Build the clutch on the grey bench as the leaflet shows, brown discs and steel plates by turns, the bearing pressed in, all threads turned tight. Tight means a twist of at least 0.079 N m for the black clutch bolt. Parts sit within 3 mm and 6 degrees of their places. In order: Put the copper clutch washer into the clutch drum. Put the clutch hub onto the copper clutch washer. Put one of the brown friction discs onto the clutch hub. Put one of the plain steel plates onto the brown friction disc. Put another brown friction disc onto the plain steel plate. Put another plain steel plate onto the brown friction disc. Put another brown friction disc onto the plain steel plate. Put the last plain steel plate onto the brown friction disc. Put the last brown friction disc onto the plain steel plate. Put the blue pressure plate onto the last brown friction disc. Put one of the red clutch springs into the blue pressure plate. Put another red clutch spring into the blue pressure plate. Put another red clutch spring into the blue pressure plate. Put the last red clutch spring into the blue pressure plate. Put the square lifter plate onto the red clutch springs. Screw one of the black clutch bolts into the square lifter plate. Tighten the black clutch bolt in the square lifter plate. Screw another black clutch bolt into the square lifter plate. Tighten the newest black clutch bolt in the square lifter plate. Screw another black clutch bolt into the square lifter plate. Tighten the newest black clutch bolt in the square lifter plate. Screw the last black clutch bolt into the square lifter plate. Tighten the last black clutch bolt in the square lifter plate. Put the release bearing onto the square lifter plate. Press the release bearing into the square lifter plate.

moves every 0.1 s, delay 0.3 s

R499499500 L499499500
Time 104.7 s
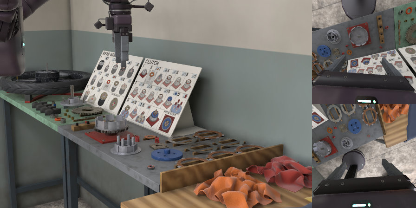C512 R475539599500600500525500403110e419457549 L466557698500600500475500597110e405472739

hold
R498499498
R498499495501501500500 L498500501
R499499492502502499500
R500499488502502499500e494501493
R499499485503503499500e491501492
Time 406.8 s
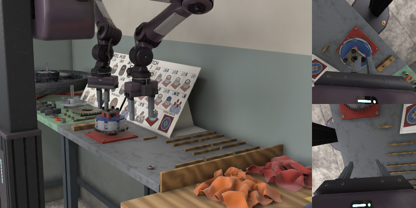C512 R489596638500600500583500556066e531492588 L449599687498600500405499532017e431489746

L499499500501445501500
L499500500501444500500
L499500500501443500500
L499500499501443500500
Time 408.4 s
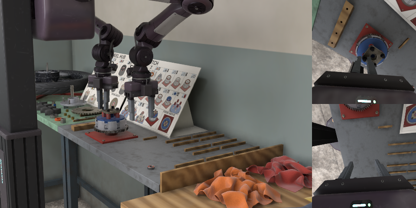C512 R489596638500600500583500555066e531492588 L449599687498600499593501463017e417505748

L499499499501444501500
L499500499501443501500e502499500
L499500500501443501500
L499499500501444500500e499502498
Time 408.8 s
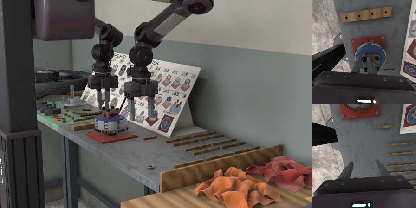C512 R489596638500600500583500555066e531492588 L449599687498600499588502547017e416506748

L499499500501443500500e503496499
L499499499501447500483
L500500499501468501500
L499500499500489501500
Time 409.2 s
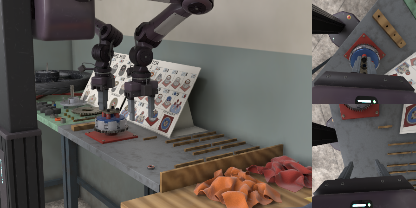C512 R489596638500600500583500556066e531492588 L449599687498600499521501598017e415507748

hold
hold
hold
hold
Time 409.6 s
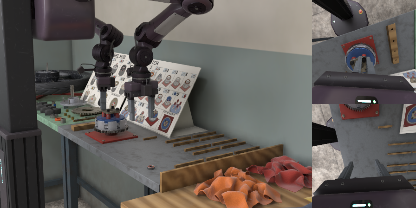C512 R489596638500600500583500555066e531492588 L449599687498600499481500598010e416507748

hold
L499500500500524499500e504494501
L499500500499548499500
L499500499499556499500
L499500499499557499500e508490500
L499500499499557500500
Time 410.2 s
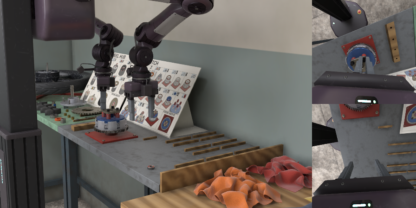C512 R489596638500600500583500556066e531492588 L449599687498600499496501600009e416506748

L499500499499557500500
L498500498498557500500e506491500
L498500498498557500500
L498500498498557500500e508489499
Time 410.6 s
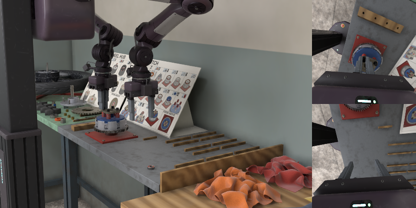C512 R489596638500600500583500556066e531492588 L449599687498600500573501568009e420502748

L498500498498556500500
L497500498499556500500
L497500498499557500500e510488498
L497500498499557500500
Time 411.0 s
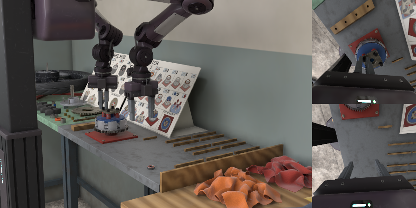C512 R489596638500600500583500556066e531492588 L450599687499600500599501487009e423498748

L497500498499557501500
L497500499499557501500e510488498
L496500499498557500500e502495498
L496500499499557500500e501497500
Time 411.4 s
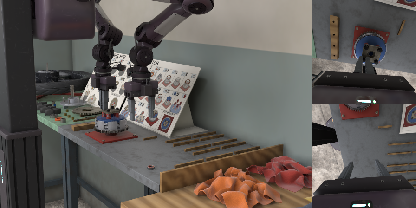C512 R489596638500600500583500555066e531492588 L450599687499600500554500416009e427493748

L496501499499556501500e498503502
L496501500499557501500e499500502
L497501500498557500500e497500501
L497501500499557501500e500499501
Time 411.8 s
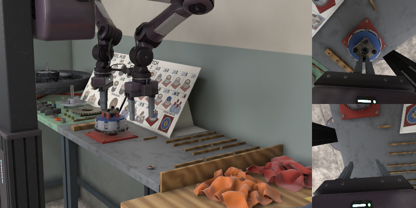C512 R489596637500600501583500556066e531492588 L450599687499600500470500405009e430490747

L497501500499556501500e501500500
L497501500499557501500e499501502
L497501500499553500510
L498501501499532500508
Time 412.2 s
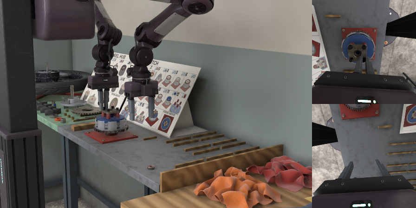C512 R489596637500600501583500555066e531492588 L450599687499600500408499461009e430490747

L498501501499511501500
hold
hold
hold
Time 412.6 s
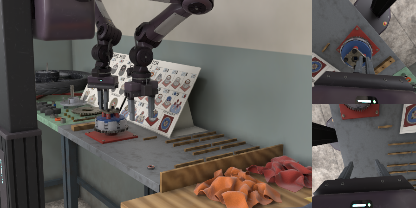C512 R489596637500600501583500556066e531492588 L449599687499600499405499531009e430489747

L500501500501495500500
L500500500501475500500
L500501500501454500500
L500501500501444500500
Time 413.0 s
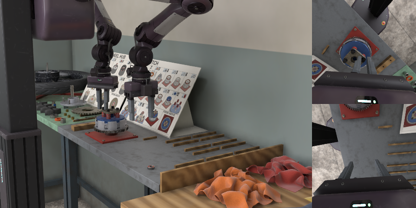C512 R489596638500600500583500556066e531492588 L449599687498600499406499533017e430489747

L499501501501442501500e492511501
L499501501501442501500
L499501501502442500500
L499501501502442500500
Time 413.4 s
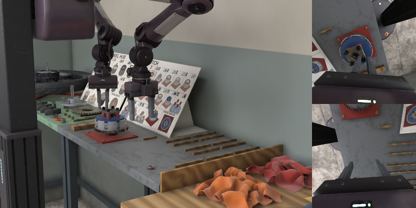C512 R489596638500600501583500556066e531492588 L449599687498600499403498476017e427493748

L499500500501443500500
L499499499501444500500
L499499499501443501500e494508500
L500500499501443501500
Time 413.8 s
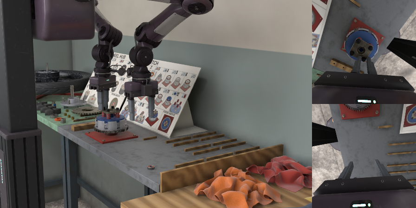C512 R489596638500600500583500556066e531492588 L449599687498600499457499410017e423498748

L500500500501443500500
L499500499501443500500
L498499499501444501500e496507499
L499499499501444501500
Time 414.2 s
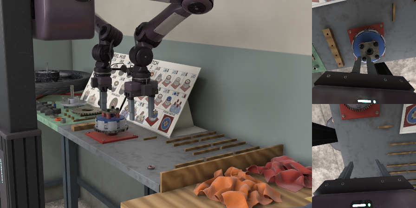C512 R489596638500600500583500555066e531492588 L449599687498600499541500409017e419502749

L500499500502444500500
L499500500501443500500e498503498
L499500500501443500500e502497500
L499500500501443501500
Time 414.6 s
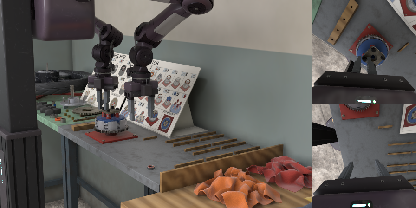C512 R489596638500600500583500556066e531492588 L449599687498600499596502473017e416506748

L499499499501443501500e501500500
L499499499501443500500e503497500
L500499499501444500500
L499500499501444501500
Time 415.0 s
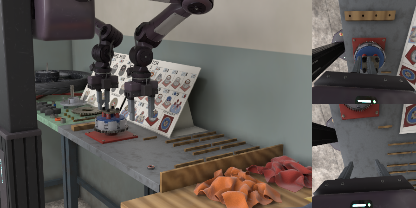C512 R489596638500600500583500555066e531492588 L449599687498600499583502556017e415507748

L499500500501447501483e495506499
L499500500501467500500
L499500499500489500500
hold
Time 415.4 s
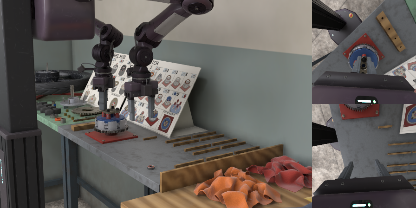C512 R489596638500600500583500556066e531492588 L449599687498600499510501599017e414509748

hold
L499499500
hold
hold
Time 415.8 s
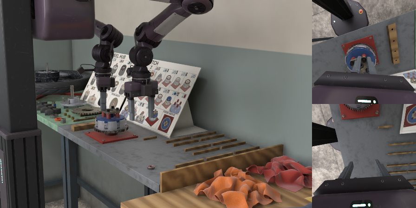C512 R489596638500600500583500555066e531492588 L449599687498600499481501598017e414509748

L499499500500504500500
L499499500500523499500e510487502
L499499500500543499500
L499499499499552500500e511488501
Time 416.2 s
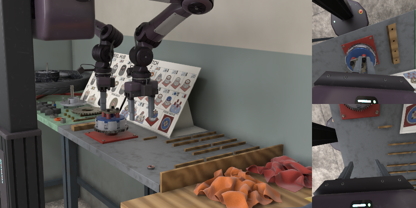C512 R489596638500600500583500556066e531492588 L449599687498600499482501598012e414509748

L499499499499554500500
L499499499499555500500
L499499498499555499500e508489500
L499499498498555500500e505492501
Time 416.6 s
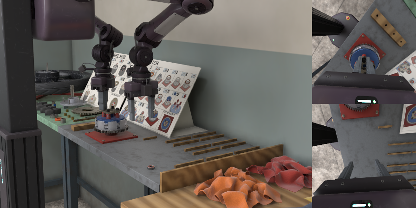C512 R489596638500600500583500556066e531492588 L449599687498600500545501589012e418504748

L498499498498554500500
L498499498499554500500
L498499498499555500500
L497499498499555500500e508489499
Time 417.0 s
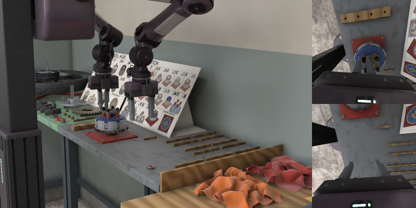C512 R489596638500600500583500556066e531492588 L449599687498600499597502526012e421501749

L497499498499554500500
L497499498498554500500
L497499498498555500500e507489499
L497499498499555500500
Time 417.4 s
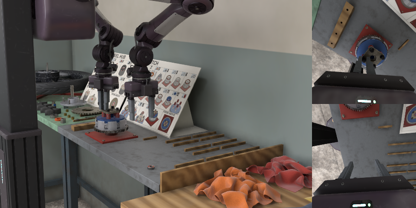C512 R489596638500600500583500555066e531492588 L450599687499600500584501446012e424497748

L496499499499554500500e509488497
L496499499499554501500
L496500499499555501500e504494500
L496500499498555501500e498500501
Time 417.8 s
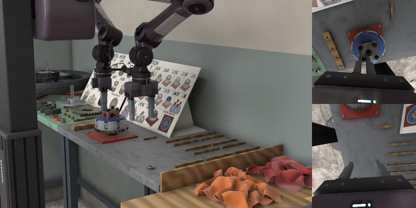C512 R489596638500600500583500556066e531492588 L450599687499600500516500401012e428493747

L496500500499552501500e500499501
L496500500499543501500e500499501
L496500500499533501500e495504502
L496500500499528501500
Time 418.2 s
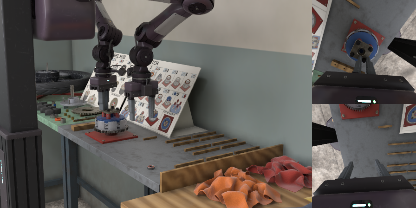C512 R489596637500600501583500556066e531492588 L450599687499600500438499422012e430490747

L497500500499527501500
L497500501500527501500e503497499
L497500501500527501500e497504501
L497500501500527501500
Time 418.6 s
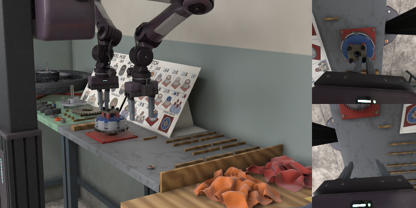C512 R489596637500600501583500556066e531492588 L450599687499600499407499463012e429490747

L497500501500525501500
L497500501500515501500
L497500501500505501500
hold
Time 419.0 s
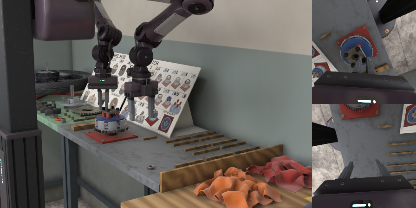C512 R489596637500600501583500556066e531492588 L450599687499600499400499503012e429490747

hold
L497500501500500501510
L497500501500500501505
hold
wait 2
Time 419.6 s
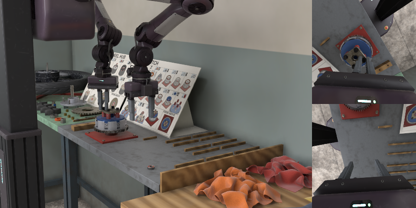C512 R489596637500600501583500555066e531492588 L450599687499600499401499513012e430489747

hold
L499500500500488500500
L499499499501468500500
L499499499501456501500
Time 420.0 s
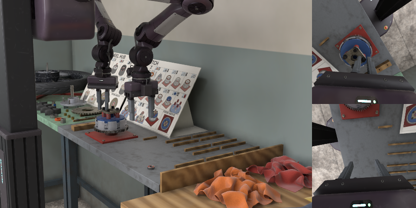C512 R489596638500600501583500556066e531492588 L449599687499600499401499513017e430489747

L499499499501453501500
L499499499501452500500
L499499500501452500500
L499499500501452500500
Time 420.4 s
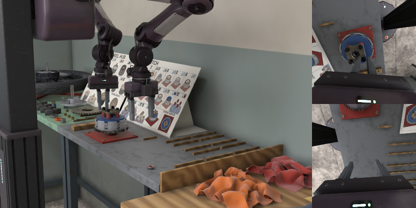C512 R489596638500600500583500556066e531492588 L449599687498600499407498464017e428492747

L499499499501452500500
L499499499500463500483
L500499500500483500500
hold
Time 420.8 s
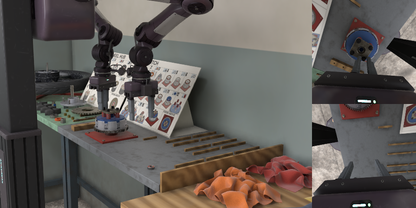C512 R489596638500600500583500556066e531492588 L449599687498600499456499410017e423497748

hold
L500499499500500500500
hold
hold
L499500499
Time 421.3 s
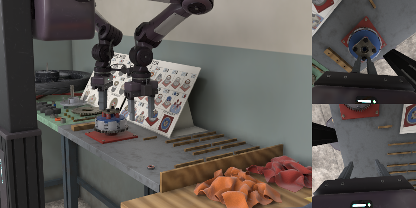C512 R489596638500600500583500555066e531492588 L449599687498600499479499402017e421499749

hold
L499500499500500500500
L499500499500507500500e504495500
L499500499500521500500
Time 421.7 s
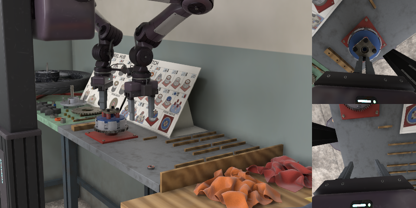C512 R489596638500600500583500556066e531492588 L449599687498600499479499402009e422499749

L499500499499530500500
L499500499499532500500
L498500498499533500500
L498500498499533500500
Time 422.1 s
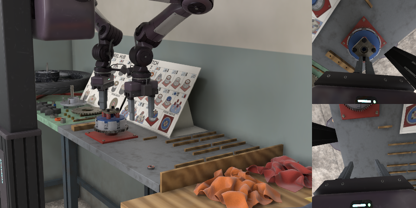C512 R489596638500600500583500556066e531492588 L449599687498600500466499406008e423497748

L498500498499533500500
L498500497499533500500
L498500497499533500500
L497500498499533500500
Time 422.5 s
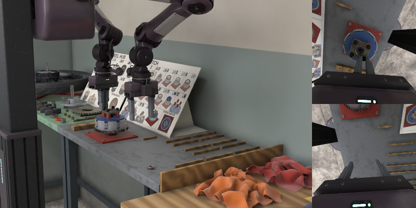C512 R489596638500600500583500556066e531492588 L449599688498600500426499433010e425495748

L497500498499532501500e507491499
L497500499499532501500
L497500499499525500500
L497500498499512500500
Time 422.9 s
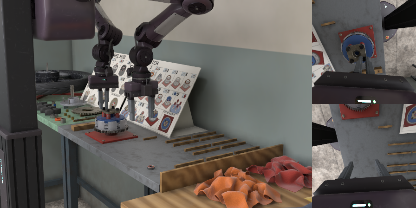C512 R489596638500600500583500556066e531492588 L450599687499600500403499478009e427492748

L497500498500504501500
hold
hold
L497500499499512501500
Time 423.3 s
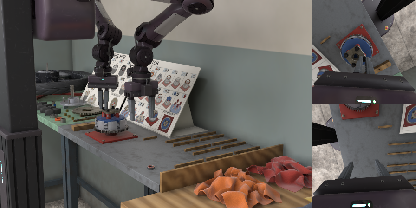C512 R489596638500600500583500556066e531492588 L450599687499600499401499511009e429490747

L497500499499524501500
L497500499500528500500
L497500499500526500500
L497500499500516500500
